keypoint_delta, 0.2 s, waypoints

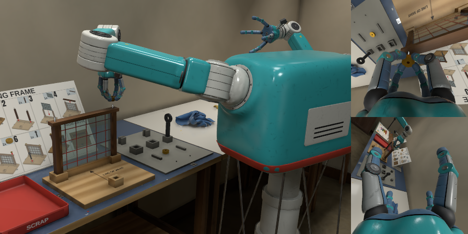R 336 148 1691, -89 7 -46, -46 -7 88, 126, tips 0 -73 123, 72 0 123, 0 72 123, -72 0 123. L -210 345 1319, 2 100 8, -33 8 -94, 20, tips 0 14 123, 18 0 122, 0 -20 124, -16 0 122. Base. Camera 599, 1 30 95, 100 -4 0

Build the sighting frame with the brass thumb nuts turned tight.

L501500501503500512494502485t500485492i482500491m500524487r518500491
